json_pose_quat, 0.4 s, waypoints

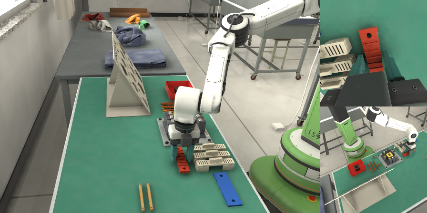R 951 43 23, 0 0 -100, 93 -36 0, 44. Base. Camera 1410 636 639, -46 -74 -49, -86 50 4
{"arm": {"position": [0.951, 0.043, 0.023], "rotation": [0.001, 0.826, 0.564, 0.001], "gripper": 0.044}, "base": [0.000, 0.000, 0.000]}

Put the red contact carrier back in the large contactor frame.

{"arm": {"position": [0.952, 0.043, 0.021], "rotation": [0.002, 0.826, 0.564, 0.001], "gripper": 0.004}}
